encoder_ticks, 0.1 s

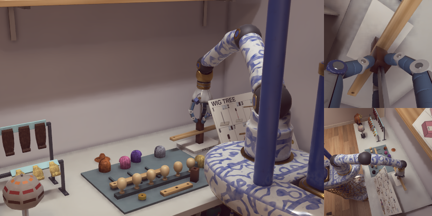R joints 33 59 23 69 -23 53 -11, 619 -211 128, 6 0 -100, 100 5 6, 22, tips 0 -14 145, 17 10 147, -19 11 147. Torso joints 588. Base. Camera -736 963 747, 78 -55 -30, -58 -82 1
2428,2720,2304,2837,1787,2648,1924,22,0,-14,145,17,10,147,-19,11,147,588,0,0,2048

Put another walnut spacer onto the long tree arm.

2429,2719,2304,2837,1788,2648,1924,7,0,-12,145,10,8,144,-12,9,144,588,0,0,2048
